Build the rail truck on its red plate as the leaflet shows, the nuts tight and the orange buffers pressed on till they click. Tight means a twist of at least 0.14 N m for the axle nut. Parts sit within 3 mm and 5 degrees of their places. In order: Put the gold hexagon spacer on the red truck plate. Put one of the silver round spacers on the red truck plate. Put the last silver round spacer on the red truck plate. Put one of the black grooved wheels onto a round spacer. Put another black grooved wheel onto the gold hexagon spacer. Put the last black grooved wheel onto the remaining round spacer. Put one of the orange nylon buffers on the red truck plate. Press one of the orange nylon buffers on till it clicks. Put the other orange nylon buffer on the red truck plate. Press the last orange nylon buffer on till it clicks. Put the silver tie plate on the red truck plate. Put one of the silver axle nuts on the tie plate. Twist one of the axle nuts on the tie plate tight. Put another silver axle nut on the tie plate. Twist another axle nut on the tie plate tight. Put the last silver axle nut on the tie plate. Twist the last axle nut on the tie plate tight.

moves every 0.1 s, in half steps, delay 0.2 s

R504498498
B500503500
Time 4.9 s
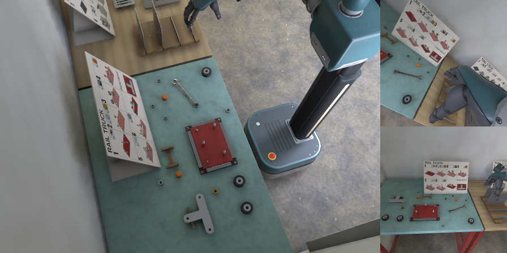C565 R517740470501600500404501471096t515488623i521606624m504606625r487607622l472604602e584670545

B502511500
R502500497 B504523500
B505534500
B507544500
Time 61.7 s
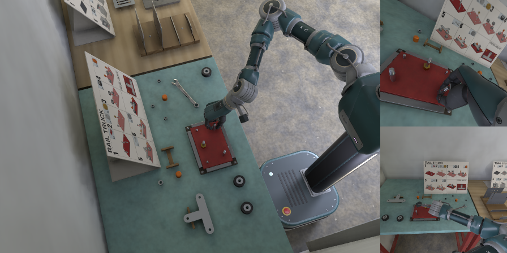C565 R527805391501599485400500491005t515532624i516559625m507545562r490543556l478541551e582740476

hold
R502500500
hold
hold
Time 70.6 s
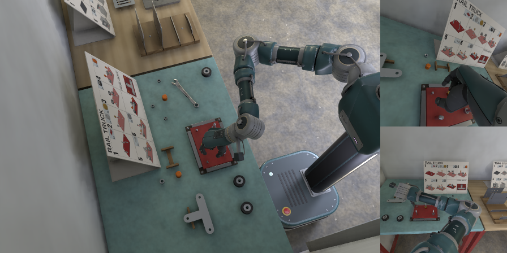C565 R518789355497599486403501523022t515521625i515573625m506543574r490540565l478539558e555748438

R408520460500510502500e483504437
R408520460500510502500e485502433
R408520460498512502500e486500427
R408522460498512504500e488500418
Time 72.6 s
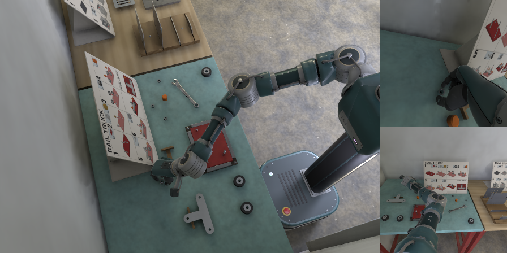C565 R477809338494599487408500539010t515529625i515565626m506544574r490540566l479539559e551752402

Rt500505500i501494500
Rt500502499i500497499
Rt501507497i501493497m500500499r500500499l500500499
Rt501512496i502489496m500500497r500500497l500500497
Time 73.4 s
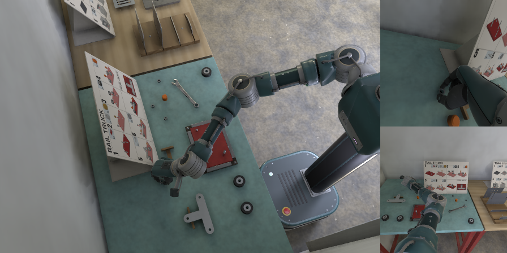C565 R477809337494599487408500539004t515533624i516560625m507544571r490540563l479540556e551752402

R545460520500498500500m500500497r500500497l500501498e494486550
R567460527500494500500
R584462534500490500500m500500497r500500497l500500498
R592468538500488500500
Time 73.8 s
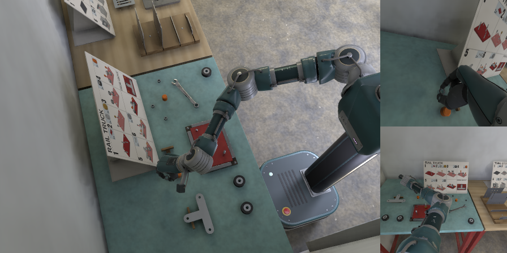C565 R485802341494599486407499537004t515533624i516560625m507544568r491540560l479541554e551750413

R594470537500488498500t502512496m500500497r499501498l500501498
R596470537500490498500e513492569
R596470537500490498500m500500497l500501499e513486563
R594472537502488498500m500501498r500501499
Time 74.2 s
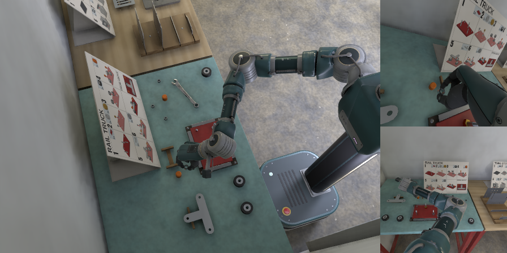C565 R502796348494599485405499531004t515533624i516560625m507544565r490541557l479541552e553751426

R594472537502488498500
R594474537500488498500
R588484536500488498500r500502499
R578494530502490498500e518492543
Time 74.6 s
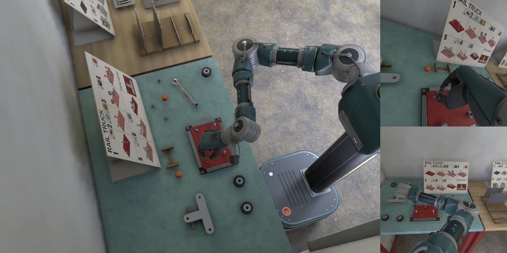C565 R524789358496599485402499522005t516533624i516560625m507545563r490542557l478542551e557749442

R553510519502494498500
R528520509
R512518501
hold
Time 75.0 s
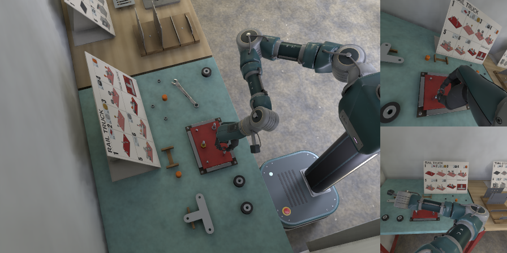C565 R536790363497599485401500517005t516533624i516560625m507545563r490543556l478542551e560749448

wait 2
R504500498
R504504498
R504506498
R502508498
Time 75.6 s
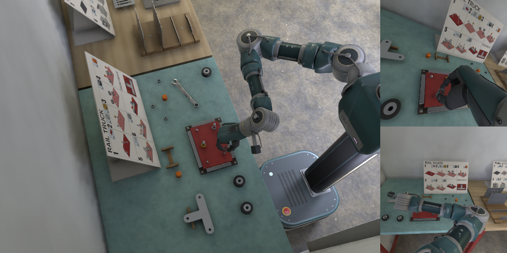C565 R536791363498599485401500517005t516533624i516560625m507545563r490543556l478542551e561749448

R502510498
R502512500
R504512500
R502510498
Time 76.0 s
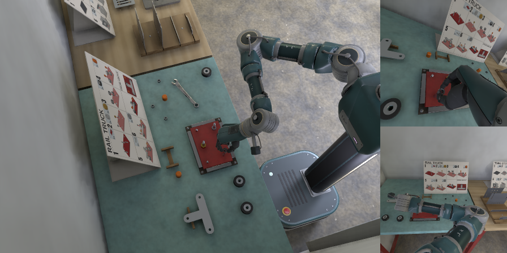C565 R536794363498599485401500517005t516533624i516560625m507545563r490543556l478542551e561750448

R502510498
R502510498
R504510500
R504510498
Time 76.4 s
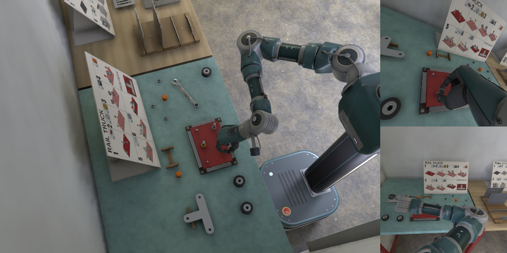C565 R536796363498599485401500517005t516533624i516560625m507545563r490543556l478542551e562752449

R502510498
R502500498
hold
R504494498
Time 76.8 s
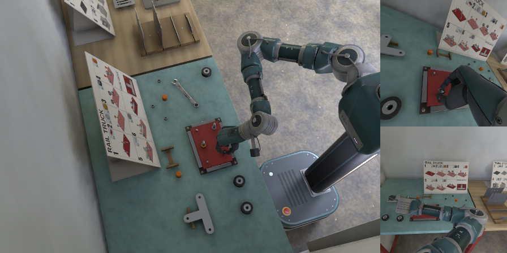C565 R536798363498599485401500517005t516533624i516560625m507545563r490543556l478542551e562752449

hold
hold
hold
hold
R502496500
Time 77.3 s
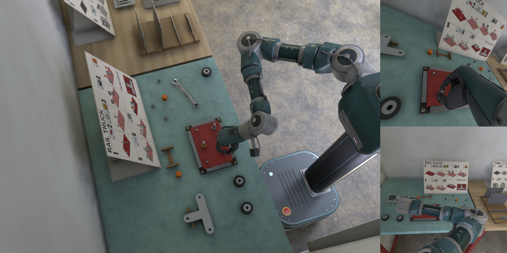C565 R536797363498599485401500517005t516533624i516560625m507545563r490543556l478542551e562752448

R500496500
R498496500
R500500500
R500504500
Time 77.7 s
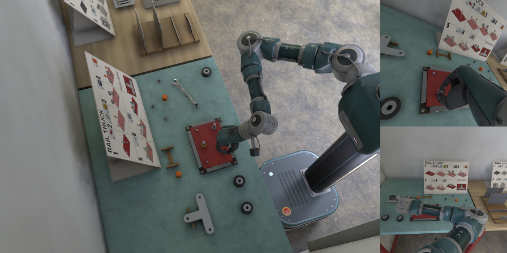C565 R536797363498599485401500517005t516533624i516560625m507545563r490543556l478542551e562752449

R502508500
R502508500
R502498498
hold
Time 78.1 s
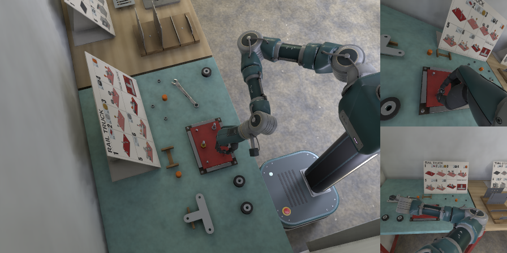C565 R536798363498599485401500517005t516533624i516560625m507545563r490543556l478542551e562752449

hold
hold
R502498500
hold
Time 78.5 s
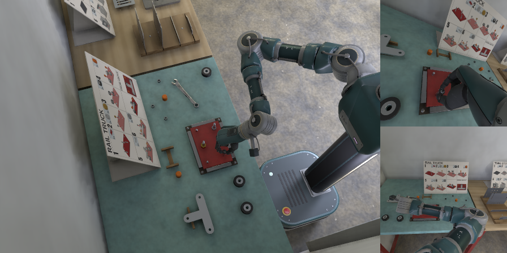C565 R536797363498599485401500517005t516533624i516560625m507545563r490543556l478542551e562752449

hold
R504498500
R506496500
R506498498502500502500
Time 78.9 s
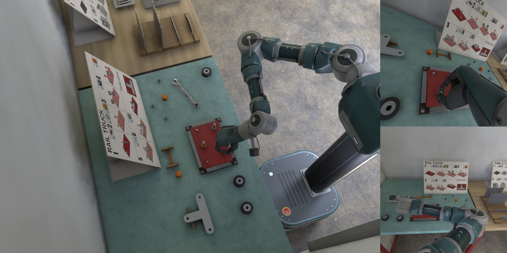C565 R536797363498599485401500517005t516533624i516560625m507545563r490543556l478542551e562752449

R504502498
R502504498500500500500
R502508500
R504508500
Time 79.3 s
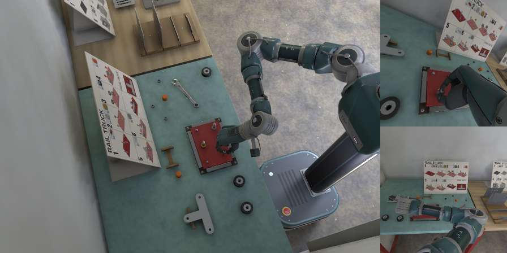C565 R536798363497599486401499517005t516533624i516560625m507545563r490543556l478542551e562752449

R504510498
R502510498
R502512498
R504510500
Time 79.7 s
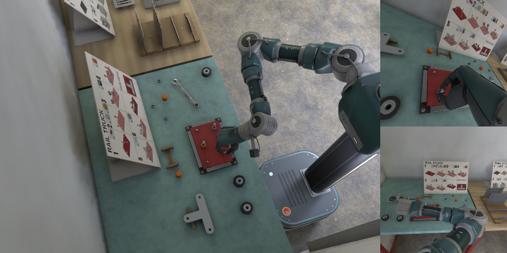C565 R536799363497599485401500517005t516533624i516560625m507545563r490543556l478542551e562753449

R504510500
R502510498
R502510498
R502510500
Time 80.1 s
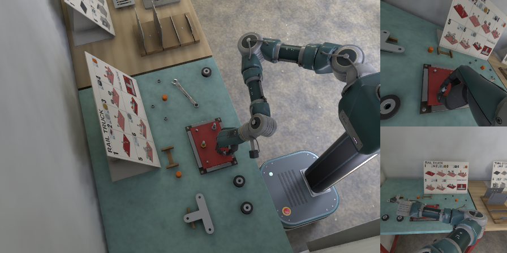C565 R536802363497599486401500517005t516533624i516560625m507545563r490543556l478542551e563754449

R502510500
R502508498
R502506498
R502506500
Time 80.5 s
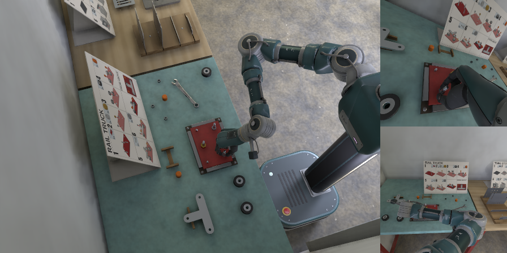C565 R536804363497599486401500517005t516533624i516560625m507545563r490543556l478542551e564755449

R504506500
R502498498
R502498498
hold
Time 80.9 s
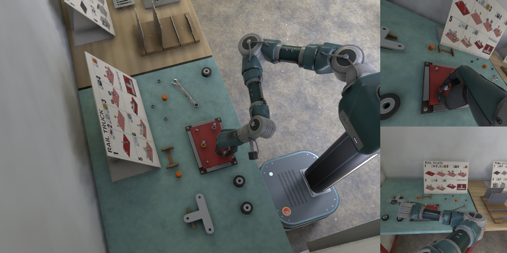C565 R536805363497599485401500517005t516533624i516560625m507545563r490543556l478542551e564756449

hold
hold
hold
R502500500t501510497
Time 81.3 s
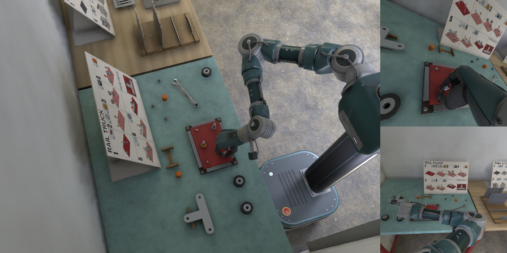C565 R536805363497599485401500517005t516533624i516560625m507545563r490543556l478542551e564756449

R502502500t500505499i500495498
Rt500499500i500501500
R504498498i500501500
R504480498t500498500i500501500
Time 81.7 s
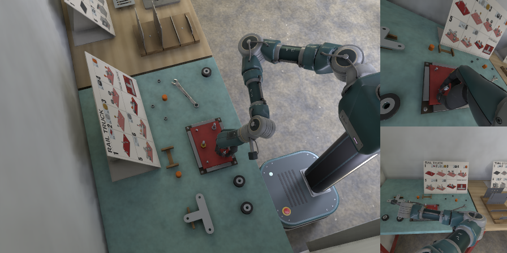C565 R536805363497599485401500517006t516533624i516561625m507545563r490543556l478542551e564756449

R504456496t500498500i500502500
R508430490504500500500t500496500i500504500
R515420475508500500500t500491500i500510500m500498503r500498504l501498502
R528440449510500498500t499486500i499514500m500499506r500499503l500499503e459482430
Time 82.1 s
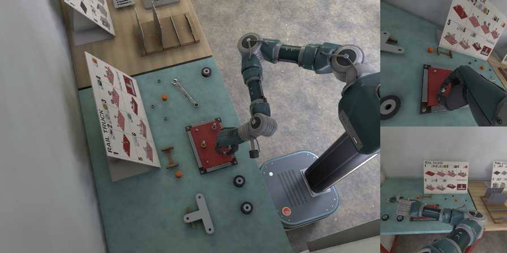C565 R537797362497599486401500517010t516530624i516564625m507545563r490543556l478542551e562753447

R538474426512500497500t499482500i499517500r500498507l500498506
R544512416512500497500t499485500i499514500m500500506r500500504e467506391
R544538418510500498500i500509500m499500506r500500504l500500503e471492397
R537550430510500500500r500500502l500500502e476478411
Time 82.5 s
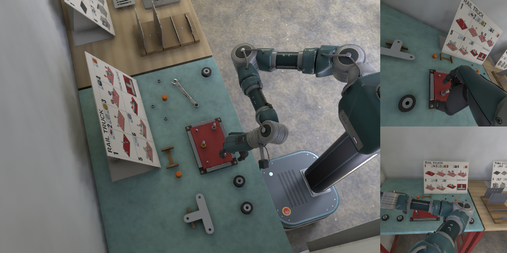C565 R543790349499600494401500517037t515512624i515582626m507544569r490541562l478539557e554752428

R527550447510500500500r500500502e482476427
R519542469m500500501e494492456
R509532486r500499501l501500501e501508484
R506518496r500499501
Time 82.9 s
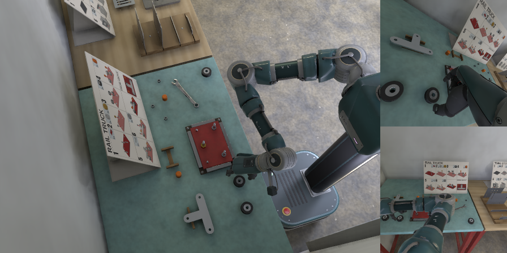C565 R549801338500600500401500517043t515507624i515586626m506544574r490541565l478539559e550749412

Rr500499501
hold
hold
R502518498t500505500i500496500
R502536500
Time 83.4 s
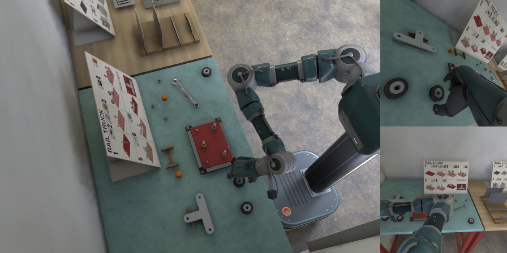C565 R550803337500600500401500517043t515507624i515586626m506544574r490540566l479539559e550750412

R502534500t500505500i500496500
R502518498t500504500i500495500
R502508498t500504500
Ri500495500
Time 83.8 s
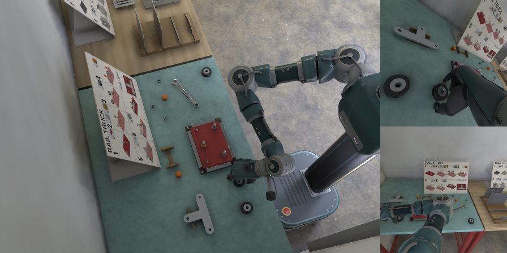C565 R550809337500600500401500517036t515512624i515582626m506544574r490540566l479539559e552753412

Rt500504500i500495500
Ri500495500
Rt500505500i500495500
Ri501494500
hold
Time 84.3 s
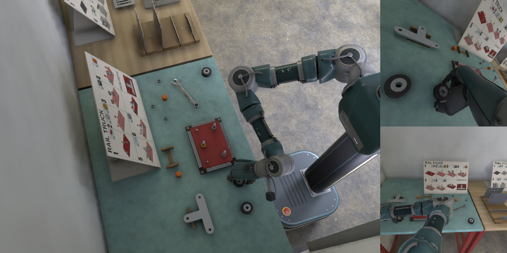C565 R549809337500600500401500517030t514516624i515577626m506544574r490540566l479539559e552753412

Rt501504500i501494500
R502500502t501504500i500494500
R498484508t501504500i500493499
R493464518t500504500i500493499
R482446537t500502500i500497499e490460545
R473438555t501507499i501492499m500500499r500500499l500500499
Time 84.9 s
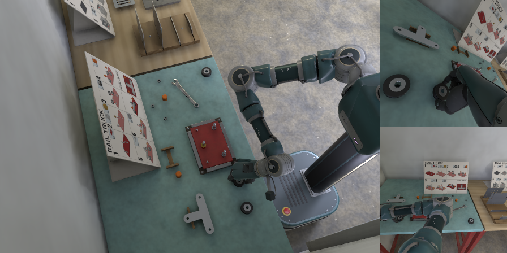C565 R549807338500600500401500517024t515519624i515571626m506544574r490540566l479539559e551752414

R465436568t501513497i501487497m500500497r500500497l500500497
R464440574t501515497i502486497
R465454570t501515497i502485496m500500497r500500497
R469470562m500500497r500500497l501501498e517468571
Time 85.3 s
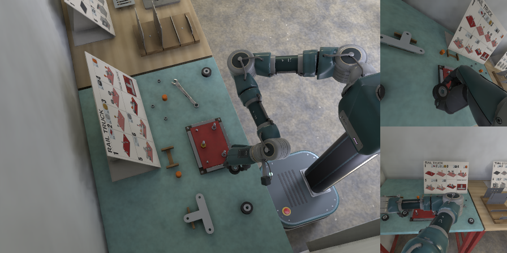C565 R542794351500600500401500517021t515521624i515570625m506544572r490540564l479540557e551742430

R480492539502498500500m500500497l501501498
R491512520i501486497m500500497r500500497l501501498
R498514506m500500497r500500497l500500498
hold
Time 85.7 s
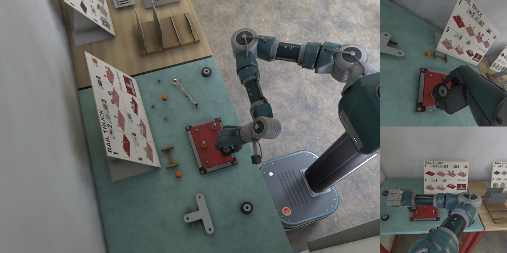C565 R536790362500600500401500516021t515521624i516569625m506544568r490540561l479540555e554739441

Rm500500497r500501498l500500498
hold
R502500500
R500502502m500501498r499501499l500501499
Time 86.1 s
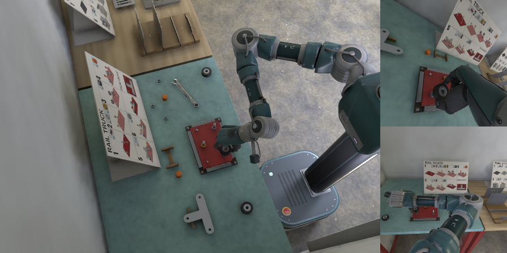C565 R536791363500600501401500516021t515521624i515569625m506544565r491541558l479540553e554739441

R500504502
R500506500498500500500
R502510500r500501499
R502510500500500500500
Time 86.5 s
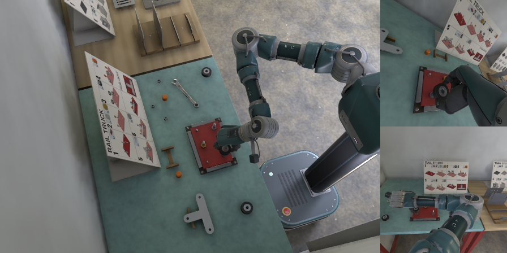C565 R536792363500600500401500516022t515521624i515569625m506545563r490542557l478541552e554739442

R502510498
R502510498
R504510498
R504510500
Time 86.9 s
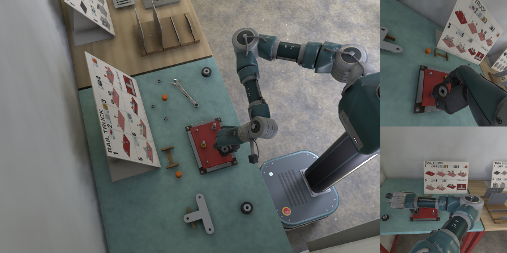C565 R535794363500600500401500516022t515521624i515569625m506545562r490542556l478542551e555740442

R502510500
R502510500
R502510498
R502510500t499514497r500501500
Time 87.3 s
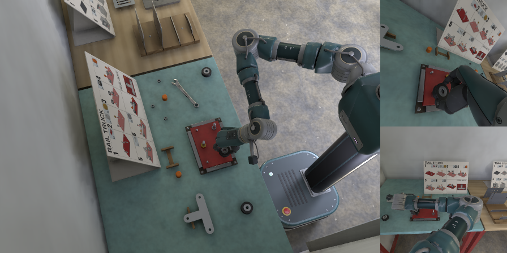C565 R536797363500600500401500516022t516521624i515569625m506545562r490542556l478542551e555742442

R502510500
R502510500
R502512500
R502512500
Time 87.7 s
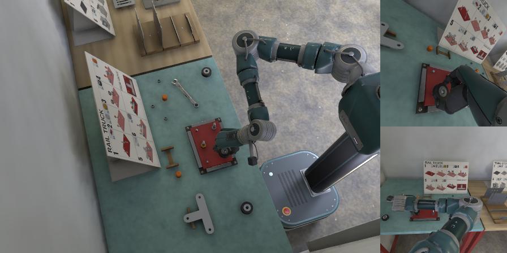C565 R536799363500600500401500516022t515520624i515569625m506545562r490543556l478542551e555743442

R502510500
R502508500
R502506500
R502506500
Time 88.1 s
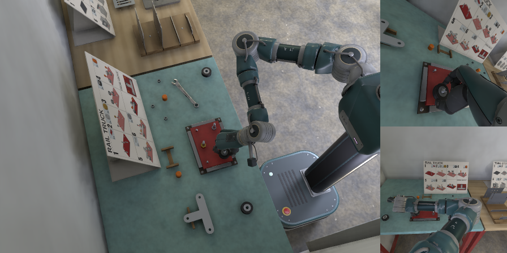C565 R536802363500600500401500516022t515520624i515569625m506545562r490543556l478542551e556744442

R502498500
hold
hold
hold
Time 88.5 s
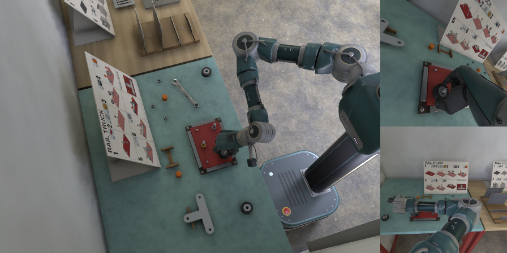C565 R536802363500600500401500516022t515520624i515569625m506545562r490543556l478542551e556744441

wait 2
R502500502t500512498i501489498
R502502502t500505499i500496499
Rt500499500i500501500
R502498500t500499500i500501500
R504480500t499499500i500502500
R506456496t499498500i500502500
